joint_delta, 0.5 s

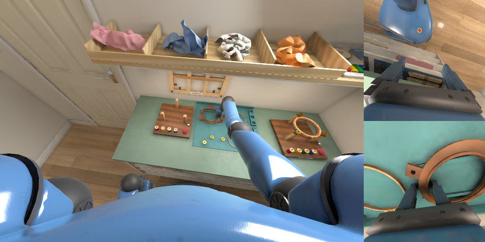R joints 9 44 31 0 -65 -1, 686 -314 842, 17 -3 -99, 14 99 0, 42. L joints -3 -46 136 0 -90 3, 161 212 877, 0 0 -100, 0 100 0, 94. Torso joints 752. Base. Camera 100 0 1665, 55 0 -84, 0 -100 0

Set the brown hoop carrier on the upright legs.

R500501499500500500473 B500500500
